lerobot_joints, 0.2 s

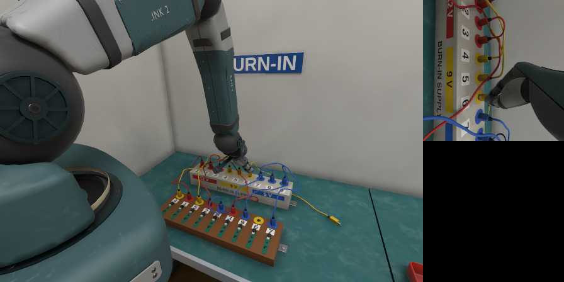R joints -17 61 105 -35 -48, 626 153 94, 44 -33 -83, 60 80 0, 0, tips 8 44 124, 18 43 123, 6 44 69. Torso joints 798. Base. Camera 62 -236 508, 64 66 -39, 70 -71 -6
{"j1.pos": -16.6, "j2.pos": 61.4, "j3.pos": 105.1, "j4.pos": -34.9, "j5.pos": -48.1, "grip.pos": 0, "thumb_x.pos": 7.5, "thumb_y.pos": 44.0, "thumb_z.pos": 124.0, "index_x.pos": 18.3, "index_y.pos": 43.1, "index_z.pos": 122.8, "middle_x.pos": 6.3, "middle_y.pos": 43.8, "middle_z.pos": 68.6, "t1.pos": 798.2, "forward.pos": 0.0, "left.pos": 0.0, "turn_left.pos": 0.0}

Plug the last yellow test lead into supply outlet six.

{"j1.pos": -16.6, "j2.pos": 62.1, "j3.pos": 104.5, "j4.pos": -34.8, "j5.pos": -48.1, "grip.pos": 0, "thumb_x.pos": 15.9, "thumb_y.pos": 56.8, "thumb_z.pos": 120.4, "index_x.pos": 18.5, "index_y.pos": 39.0, "index_z.pos": 120.8, "middle_x.pos": 6.3, "middle_y.pos": 43.8, "middle_z.pos": 67.6, "t1.pos": 798.0, "forward.pos": 0.0, "left.pos": 0.0, "turn_left.pos": 0.0}
